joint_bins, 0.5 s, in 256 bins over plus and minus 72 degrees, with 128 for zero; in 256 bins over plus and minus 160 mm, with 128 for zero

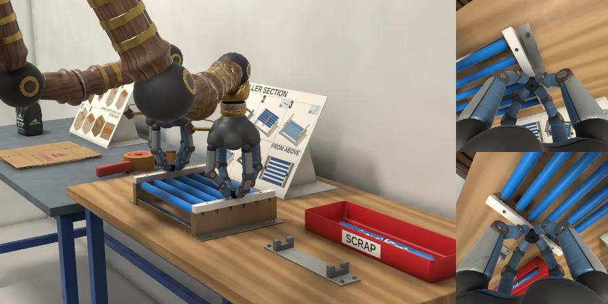R joints 20 23 -64 83 21 -93 46, 593 1 95, 0 0 -100, 100 -6 0, 23, tips 0 -21 177, 22 -2 177, 2 21 177, -21 2 177. L joints 12 7 -4 92 1 -99 -76, 592 316 96, 0 0 -100, -38 93 0, 23, tips 0 21 177, 21 -1 177, -2 -21 177, -21 2 176. Torso joints 668. Base. Camera -309 -1430 582, 51 83 -23, 85 -53 -2

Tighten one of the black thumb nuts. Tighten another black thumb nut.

122 125 139 128 123 126 174 11 128 128 128 128 129 127 127 128 128 127 126 128 131 128 124 127 128 127 79 10 128 126 126 126 129 125 129 131 125 131 127 125 128 128 128 128
